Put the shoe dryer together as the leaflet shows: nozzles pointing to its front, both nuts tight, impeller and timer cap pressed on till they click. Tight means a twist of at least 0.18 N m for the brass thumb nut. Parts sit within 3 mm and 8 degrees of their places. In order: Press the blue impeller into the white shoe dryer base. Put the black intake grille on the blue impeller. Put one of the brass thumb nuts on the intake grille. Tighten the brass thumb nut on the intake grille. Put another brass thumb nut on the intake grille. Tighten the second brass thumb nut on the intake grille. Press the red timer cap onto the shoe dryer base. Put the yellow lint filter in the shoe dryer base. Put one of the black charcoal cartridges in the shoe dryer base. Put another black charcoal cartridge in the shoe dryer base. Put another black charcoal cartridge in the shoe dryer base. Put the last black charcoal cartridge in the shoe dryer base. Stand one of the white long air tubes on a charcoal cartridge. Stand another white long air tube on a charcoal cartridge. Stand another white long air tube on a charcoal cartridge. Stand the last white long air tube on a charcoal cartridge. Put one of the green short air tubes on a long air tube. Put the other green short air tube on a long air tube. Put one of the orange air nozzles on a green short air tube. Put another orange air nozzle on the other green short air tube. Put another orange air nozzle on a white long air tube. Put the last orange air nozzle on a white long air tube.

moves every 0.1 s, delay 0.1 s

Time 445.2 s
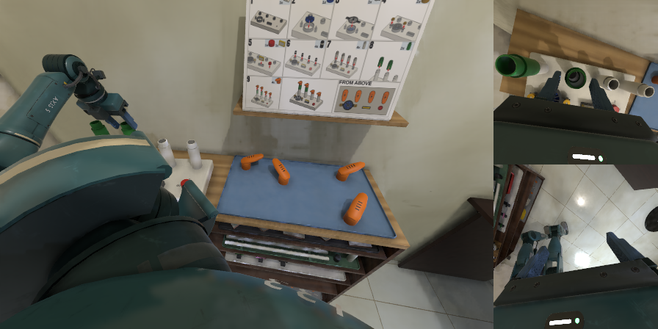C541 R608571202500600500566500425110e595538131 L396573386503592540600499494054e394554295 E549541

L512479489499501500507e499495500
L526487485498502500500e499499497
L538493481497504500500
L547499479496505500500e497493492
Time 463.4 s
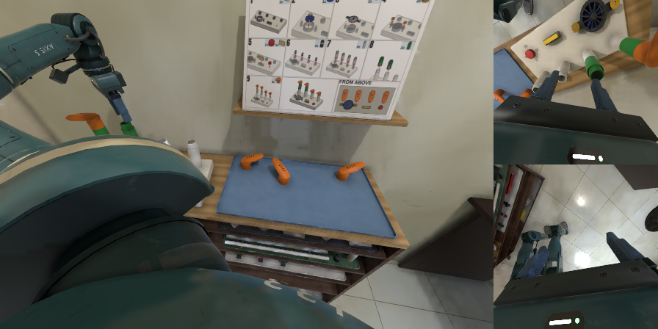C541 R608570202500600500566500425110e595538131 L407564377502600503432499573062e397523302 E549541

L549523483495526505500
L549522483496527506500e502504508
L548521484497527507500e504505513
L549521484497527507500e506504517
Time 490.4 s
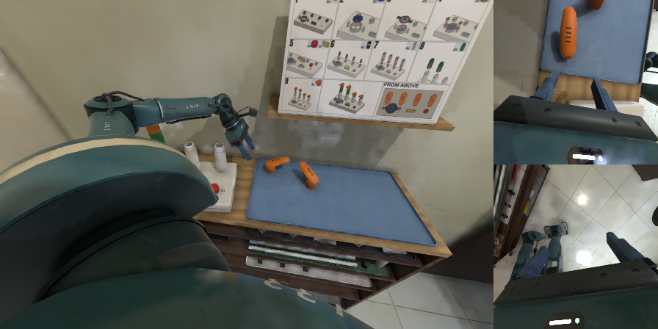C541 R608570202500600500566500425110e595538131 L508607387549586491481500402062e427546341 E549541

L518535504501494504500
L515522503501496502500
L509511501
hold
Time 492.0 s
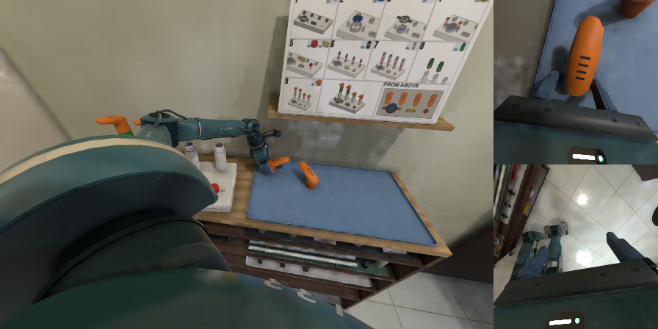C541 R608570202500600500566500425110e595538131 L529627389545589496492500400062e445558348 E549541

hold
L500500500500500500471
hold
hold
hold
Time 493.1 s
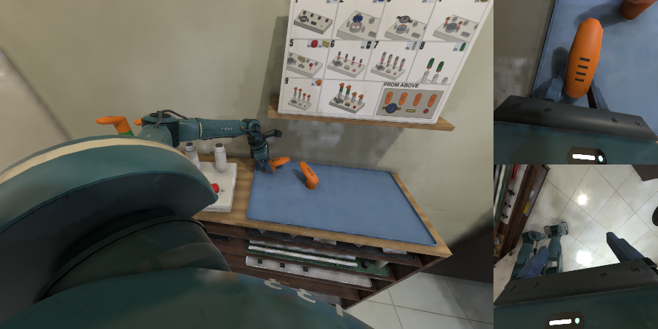C541 R608570202500600500566500425110e595538131 L529627388545589496491500400041e445557348 E549541

L490487490500508501500
L483489482500514501500
L476488474500520502500
L473486467500524503500
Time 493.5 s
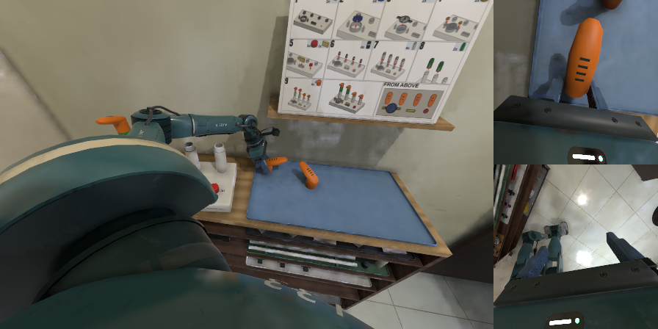C541 R608570202500600500566500425110e595538131 L522622381541590489473501404041e439554346 E549541

L472485463501526503500
L473485462501527503500
L473485465501527502500
L474484471501525502500
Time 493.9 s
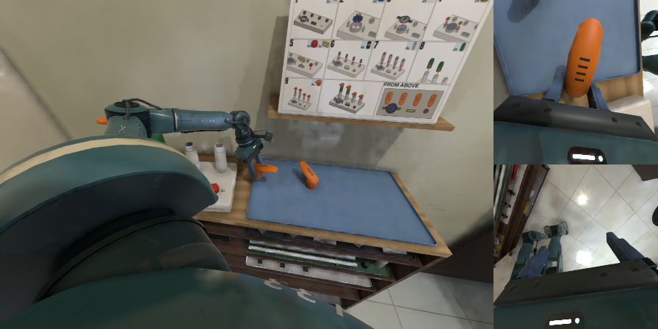C541 R608570202500600500566500425110e595538131 L511615367531592478439501420041e429548342 E549541

L476477478500524501500
L478469486499524501500
L478461497499524500500
L477455506498525500500
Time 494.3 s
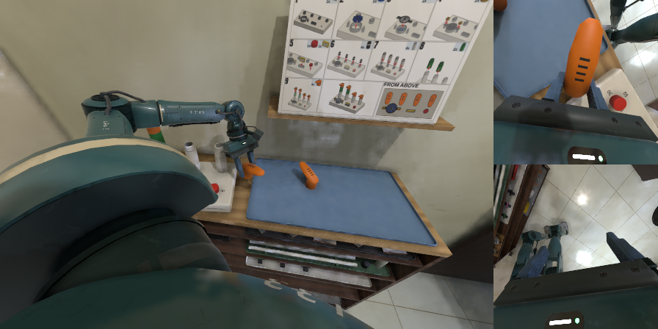C541 R608570202500600500566500425110e595538131 L502605360522593470418501442041e425544340 E549541

L476453512497525499500
L475454515497526499500
L474462517497524500500
L473472519497521501500
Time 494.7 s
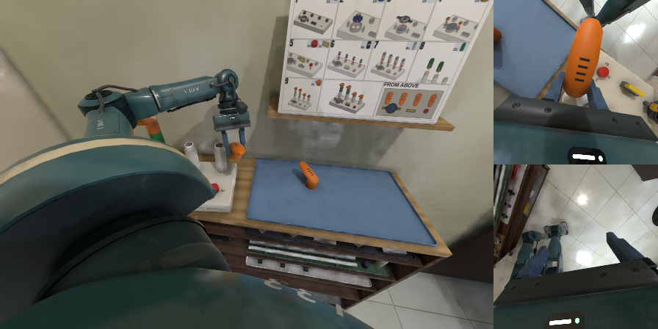C541 R608570202500600500566500425110e595538131 L490585366510591461402501479041e426542341 E549541

L472485522498519500500
L472497522498516500500
L476506518498512501500e505500504
L483510513499509501500e503498502
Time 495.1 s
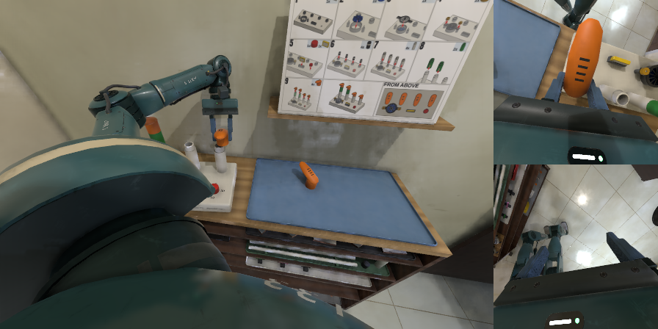C541 R608570202500600500566500425110e595538131 L480582374501590457400501500041e429543342 E549541

L491507508
hold
hold
hold
L501502500
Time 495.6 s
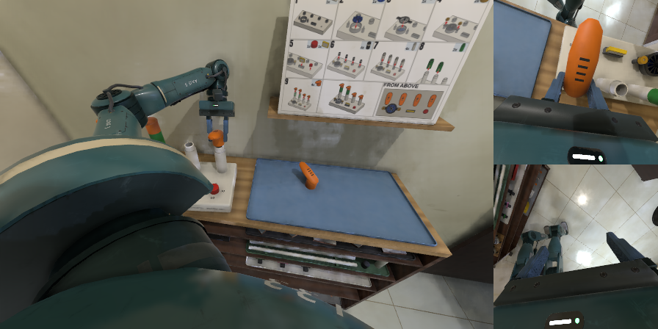C541 R608571202500600500566500425110e595538131 L477584377498590457400501506041e429543343 E549541

L501505500500501500500
L500508500
L500509500
L500509500
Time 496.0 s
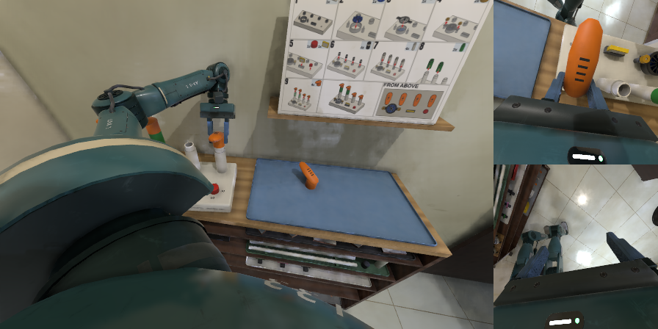C541 R608571202500600500566500425110e595538131 L477587377497590457400501507041e430543343 E549541

L500509500
L500509500
L500509500
L500506500
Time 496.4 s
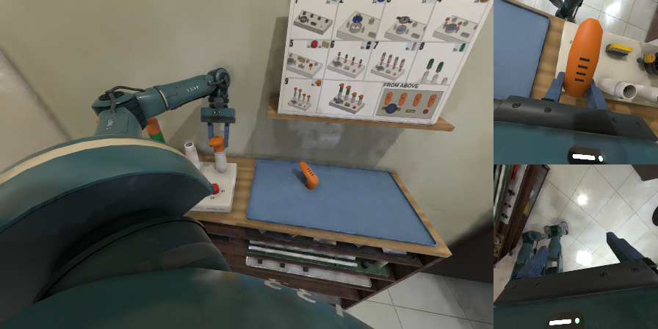C541 R608571202500600500566500425110e595538131 L477591377497590457400501507041e429544343 E549541

L500503500
hold
hold
L500501500500500500514
L501500500
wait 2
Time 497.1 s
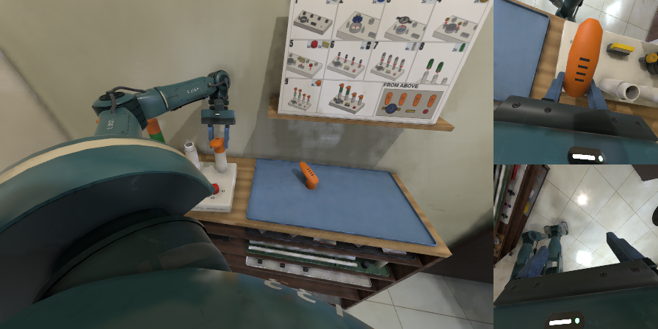C541 R608571202500600500566500425110e595538131 L477591377498590457400501507041e429544343 E549541

hold
hold
hold
hold
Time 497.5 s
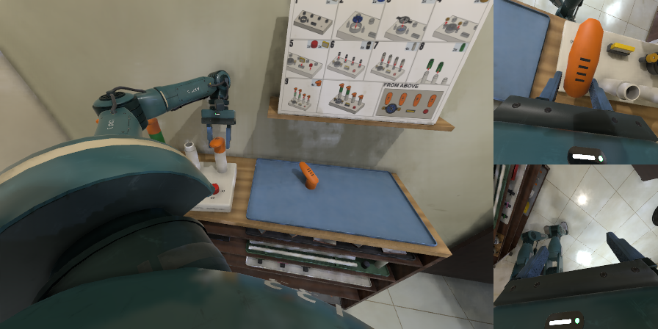C541 R608571202500600500566500425110e595538131 L477591377498590457400501507055e430544343 E549541

L499497491
L498495482
L498492474
L498491471
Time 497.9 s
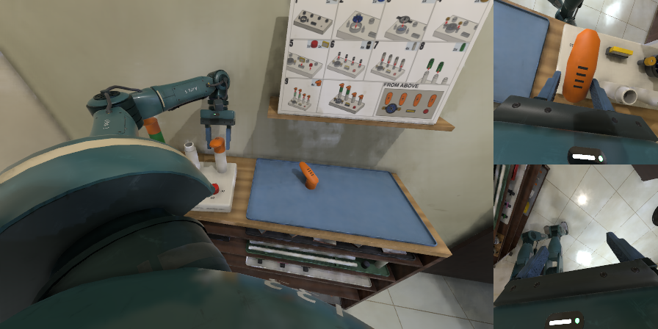C541 R608571202500600500566500425110e595538131 L477590372497590457400501507055e425542340 E549541

L498491469
L498491469
L497490468500500500500
L498489470
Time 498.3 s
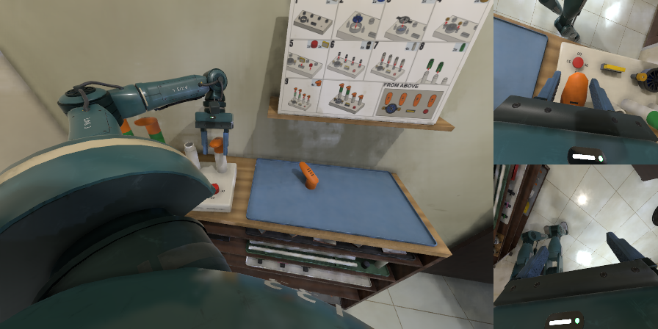C541 R608571202500600500566500425110e595538131 L476587360497590457400501507055e419539336 E549541

L498488475
L499487484
L500488496
L501489505
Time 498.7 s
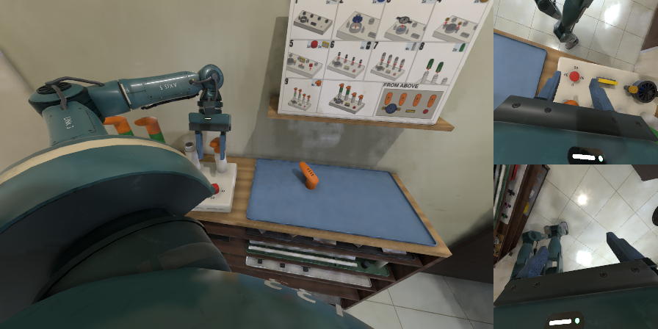C541 R608571202500600500566500425110e595538131 L475581350497591458400500507055e414536331 E549541

L501493506
hold
hold
hold
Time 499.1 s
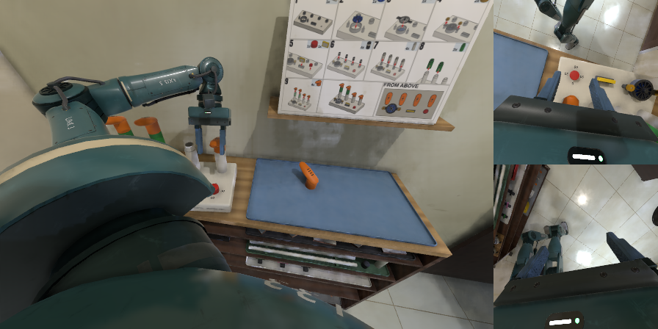C541 R608571202500600500566500425110e595538131 L475579351497590457400501507055e415536332 E549541

R500498500 L500498500
R500492500e500493500 L500492500e500495500
R500483500e500484500 L500484500e500486500
R500476500e501478501 L500477500e500479500
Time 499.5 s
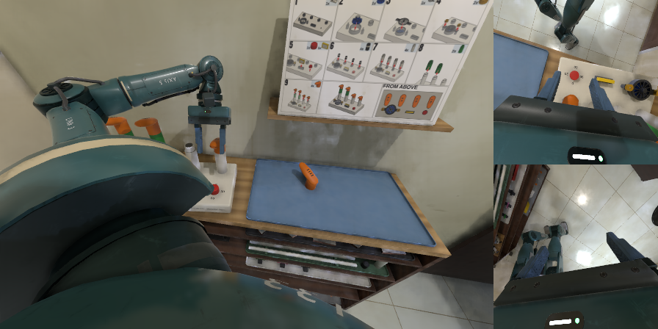C541 R608570202500600500566500425110e595539131 L475578351497590457400501507055e415537332 E549541

R500473500e501478501 L500474500e500478500
R500476500e501479501 L500476500e500479500
R500479500e500479500 L500478500e500479500
R500481500e500479500 L500480500e500479500
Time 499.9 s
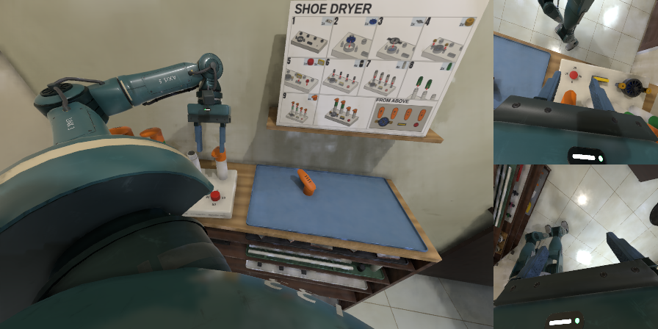C541 R608569202500600500566500425110e595538132 L475577351497590457400501507055e415536332 E549541

R500481500e500479500 L500481500e500479500
R500485500e498479498 L500486500e499479499
R500493500e498487498 L500493500e499487499
L500498500
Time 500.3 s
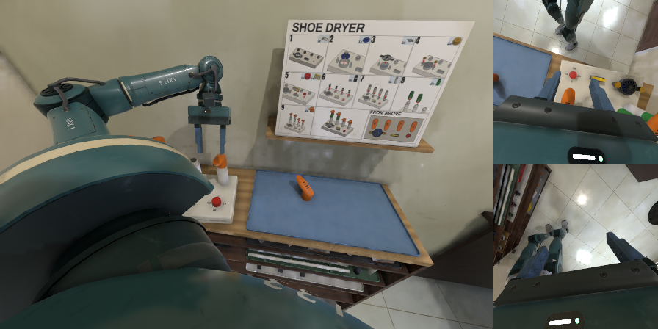C541 R608570202500600500566500425110e595539132 L475579351497590457400501507055e415537332 E549541

hold
hold
hold
L509505498502498500507
L519512497506496500500
